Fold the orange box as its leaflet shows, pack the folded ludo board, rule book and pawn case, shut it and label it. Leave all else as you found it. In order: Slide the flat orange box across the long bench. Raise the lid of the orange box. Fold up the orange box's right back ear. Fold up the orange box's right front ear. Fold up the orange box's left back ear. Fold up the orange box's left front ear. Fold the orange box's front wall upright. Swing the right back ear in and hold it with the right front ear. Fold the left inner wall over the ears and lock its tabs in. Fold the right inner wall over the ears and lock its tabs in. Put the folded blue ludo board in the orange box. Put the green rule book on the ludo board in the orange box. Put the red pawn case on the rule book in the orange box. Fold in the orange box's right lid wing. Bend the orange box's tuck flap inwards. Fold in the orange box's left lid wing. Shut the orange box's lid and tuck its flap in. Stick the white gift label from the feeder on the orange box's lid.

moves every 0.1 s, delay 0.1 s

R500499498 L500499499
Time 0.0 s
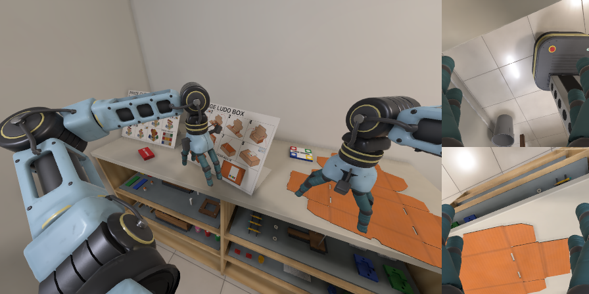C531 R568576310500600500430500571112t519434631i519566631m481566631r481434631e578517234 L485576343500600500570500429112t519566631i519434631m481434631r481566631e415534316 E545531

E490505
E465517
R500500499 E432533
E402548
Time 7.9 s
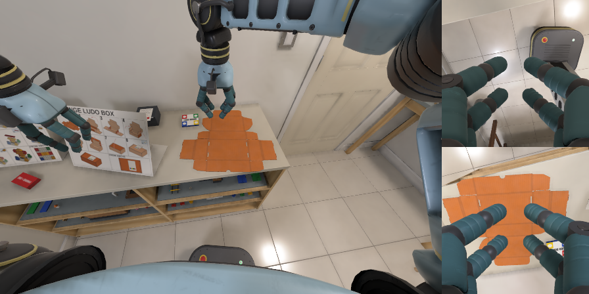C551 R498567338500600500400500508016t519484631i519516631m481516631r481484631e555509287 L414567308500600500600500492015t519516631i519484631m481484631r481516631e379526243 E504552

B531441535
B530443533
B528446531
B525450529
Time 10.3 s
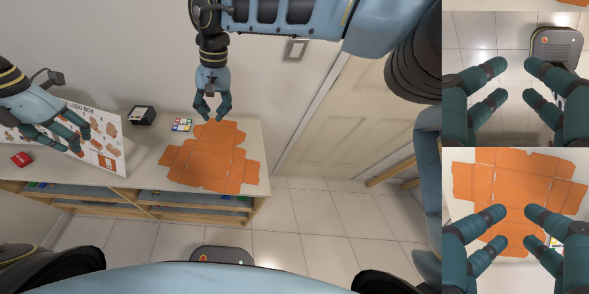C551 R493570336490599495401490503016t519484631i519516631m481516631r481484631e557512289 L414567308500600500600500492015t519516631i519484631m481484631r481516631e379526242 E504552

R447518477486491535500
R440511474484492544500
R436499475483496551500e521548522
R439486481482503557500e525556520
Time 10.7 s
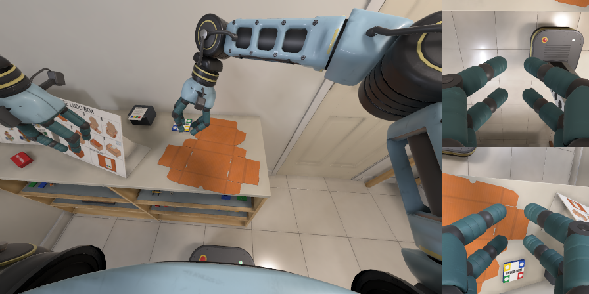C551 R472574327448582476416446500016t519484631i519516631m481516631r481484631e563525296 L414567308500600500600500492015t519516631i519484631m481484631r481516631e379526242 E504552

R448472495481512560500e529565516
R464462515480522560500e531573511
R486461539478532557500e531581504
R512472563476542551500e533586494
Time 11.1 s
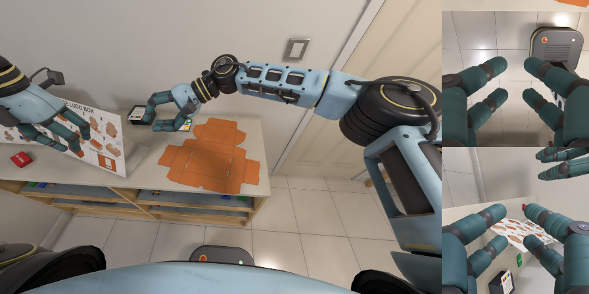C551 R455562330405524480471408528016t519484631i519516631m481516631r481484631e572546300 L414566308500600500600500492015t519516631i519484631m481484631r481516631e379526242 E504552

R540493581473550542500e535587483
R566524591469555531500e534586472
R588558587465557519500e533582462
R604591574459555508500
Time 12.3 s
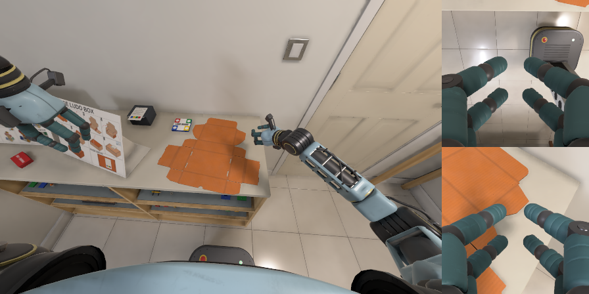C551 R551624362474568569590492542016t519484631i519516631m481516631r481484631e606594260 L414567308500600500600500492015t519516631i519484631m481484631r481516631e378526242 E504552

R556518452471520498500e516493480
R543511459477517497500e512494486
R531506469483513498500e508495491
R520503479489508498500
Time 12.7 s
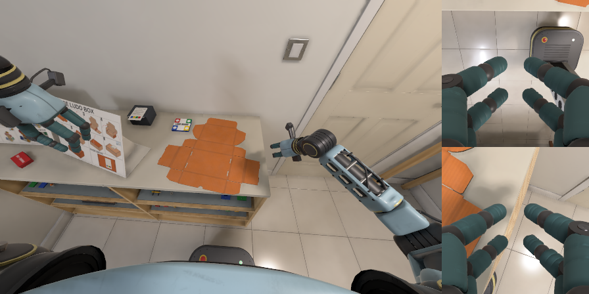C551 R567630347488586550597500523016t519484631i519516631m481516631r481484631e612591253 L414566308500600500600500492015t519516631i519484631m481484631r481516631e378526243 E504552

R510500489494504499500
hold
hold
hold
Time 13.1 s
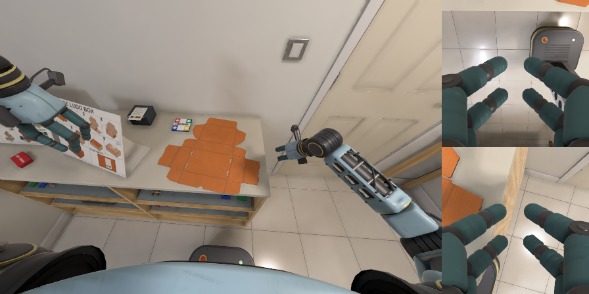C551 R570630344490588546598500520016t519484631i519516631m481516631r481484631e612591253 L414566308500600500600500492015t519516631i519484631m481484631r481516631e378526242 E504552

hold
L503501501501500498500
L510506506502498493500e499503503
L520513515504496485500e497510507
L533519525505492476500e494518512
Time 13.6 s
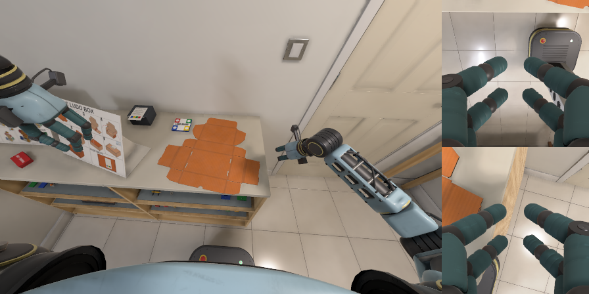C551 R570630344491588546598500520016t519484631i519516631m481516631r481484631e612591253 L416568310505600501600495493015t519516631i519484631m481484631r481516631e378528243 E504552

L545522535506488466500e492528516
L556521544506482457500e491538518
L562518553505475449500e492546519
L562513561503468443500
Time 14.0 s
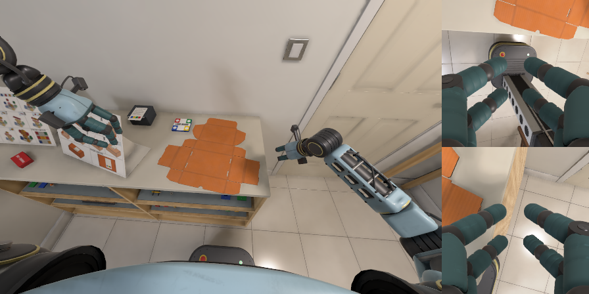C551 R570630344491588546598500520016t519484631i519516631m481516631r481484631e612591253 L432575322543590510590457507015t519516631i519484631m481484631r481516631e375539250 E504552

L555509568498461438500
L542509573493455436500
L524514576487450436500e508562514
L506528573482447438500e513562511
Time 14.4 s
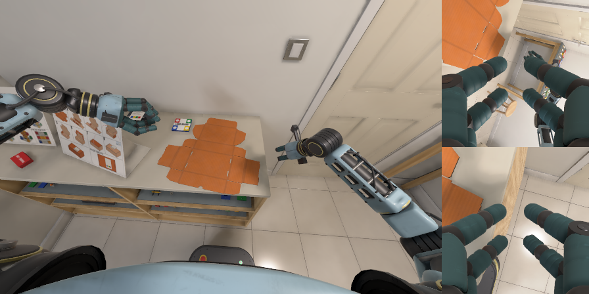C551 R570630344491588546598500520016t519484631i519516631m481516631r481484631e612591252 L452578346582544538529413539015t519516631i519484631m481484631r481516631e376560256 E504552

L490545566477446442500
L480564553473446448500
L476578538471449454500
L477586521471453461500
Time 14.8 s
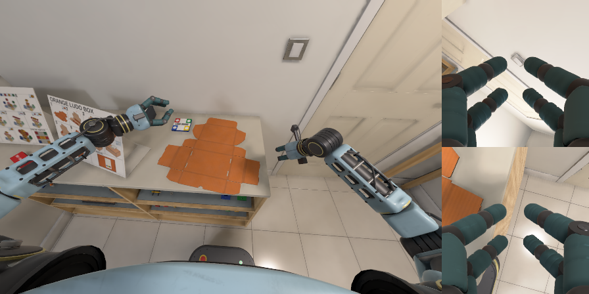C551 R570630344491588546598500520016t519484631i519516631m481516631r481484631e612591252 L448592369562510578444436553015t519516631i519484631m481484631r481516631e382580258 E504552

L481587506472458469500
L486579495475465476500e522532497
L491566489479472482500e518524497
R500500499 L495548488485480488500e513517498
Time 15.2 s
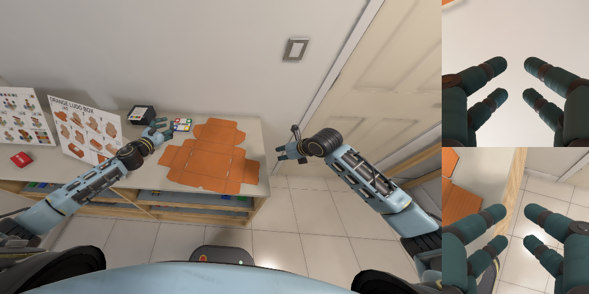C551 R570630344491588546598500520016t519484631i519516631m481516631r481484631e612591252 L441617373529519594409475533015t519516631i519484631m481484631r481516631e388591256 E504552

L498528491491488494500
L499512495
hold
hold
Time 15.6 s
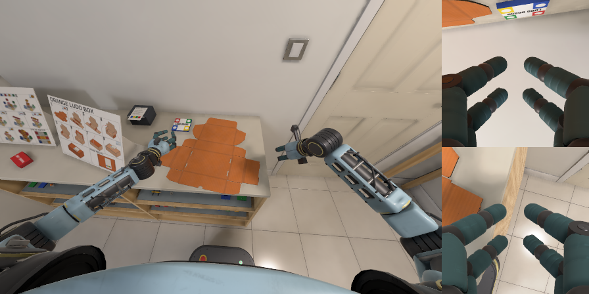C551 R570630344490588546598500520016t519484631i519516631m481516631r481484631e612591252 L440630371515529594403488519015t519516631i519484631m481484631r481516631e392596256 E504552

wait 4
L500499498
hold
hold
hold
R491502504500504500500 L501501504493500500500
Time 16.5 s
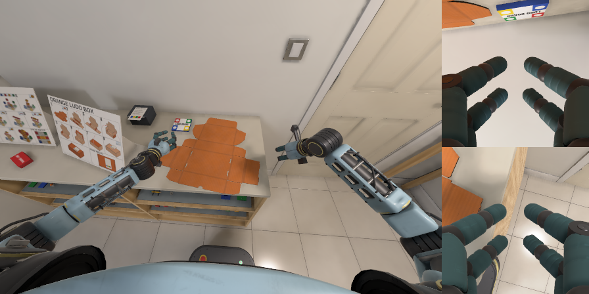C551 R570630344490588546598500520016t519484631i519516631m481516631r481484631e612591252 L440630370514530594402488519015t519516631i519484631m481484631r481516631e391596256 E504552

R481505510500508500500 L501503510486500500500
R473507515500511500500 L500505514480500501500
R471508516500512500500 L499507515478500502500
R471508516500512500500 L499507514478500502500
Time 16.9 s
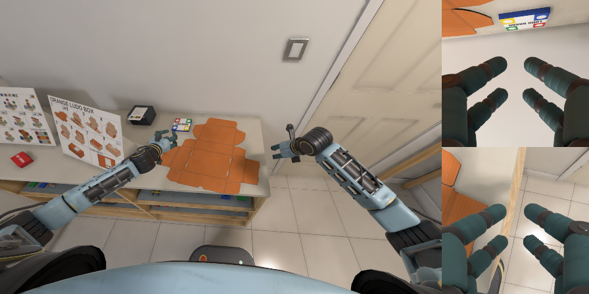C551 R564632348495589546599500511016t519484631i519516631m481516631r481484631e605596259 L440632374514544589402491520015t519516631i519484631m481484631r481516631e390589265 E504552

R471508514501512500500 L500505513478500501500
R471507514501512500500 L501505513478500501500
R471507515501512500500 L502505513477501501500
R472507515500512499500 L502505514477501501500
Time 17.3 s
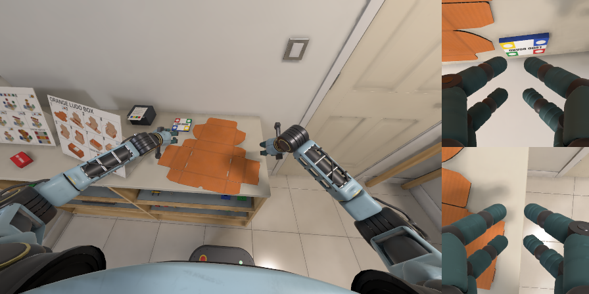C551 R554635353501588547600500496016t519484631i519516631m481516631r481484631e594600266 L440635379512566574403494522015t519516631i519484631m481484631r481516631e392584276 E504552

R471507515500512500500 L502505514477501501500
R472507515500512500500 L502505514478500501500
R473507514501511500500 L503505513479500501500
R481505509501508500500 L503503508486500501500
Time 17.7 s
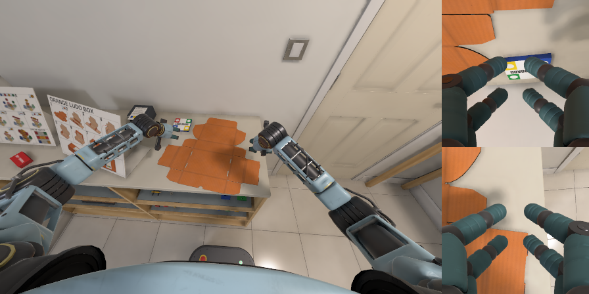C551 R544638359508589545598500482016t519484631i519516631m481516631r481484631e582602273 L440638383512583554403499523015t519516631i519484631m481484631r481516631e401582287 E504552

hold
L501499500498500500500
hold
R501499499
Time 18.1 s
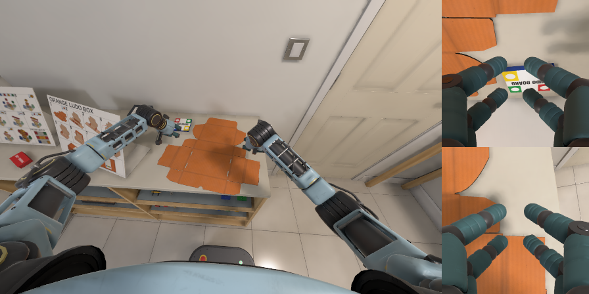C552 R541639361511588545597500477016t519484631i519516631m481516631r481484631e579602274 L441639385512588546403500524015t519516631i519484631m481484631r481516631e404581289 E504552

hold
R501508502e500498502 L502510501
R502523505e497500501 L503528505
R503534507e494502500 L503539507
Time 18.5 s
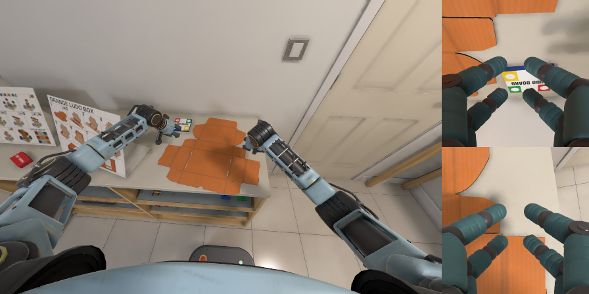C551 R541640361511588545597500477016t519484631i519516631m481516631r481484631e579602275 L441641385512588546403501524015t519516631i519484631m481484631r481516631e406582290 E504552

R503535505e493503499 L502539505
R502530502 L501531499
R501524499 L500521493
R500518494 L501512485
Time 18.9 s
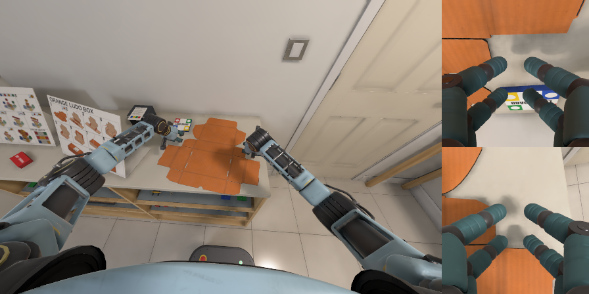C552 R541652363511588545597500477016t519484631i519516631m481516631r481484631e577603273 L441654387512588546403501524015t519516631i519484631m481484631r481516631e410586291 E504552

R498510489 L504505477500498500500
R502505484500499500500 L509502471500497500500
R509501481500498500500 L513501468500497500500
R516501479500497500500 L516501467500497500500
